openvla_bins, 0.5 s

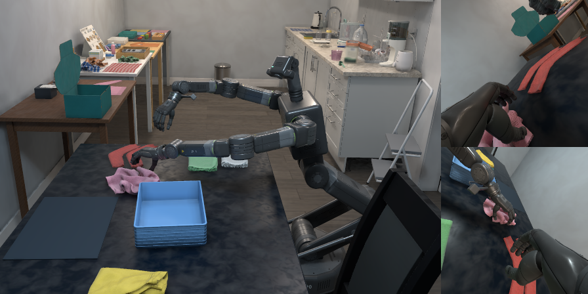R -273 -94 2163, -14 94 30, -55 18 -82, 29, tips 15 25 124, 21 69 125, 4 69 125, -12 69 122, -28 71 109. L -353 88 1998, -45 76 48, 76 60 -24, 60, tips 15 -9 124, 21 -84 125, 4 -84 125, -13 -85 122, -28 -87 109. Base. Camera 1632, 2 -93 -37

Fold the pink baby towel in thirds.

128 128 128 128 128 128 77 128 128 128 128 128 128 128 128 128 128 128 128 128 128 128 127 134 130 128 128 128 160 128 128 128 128 128 128 128 128 128 128 128 128 128 128 128 128 128 128
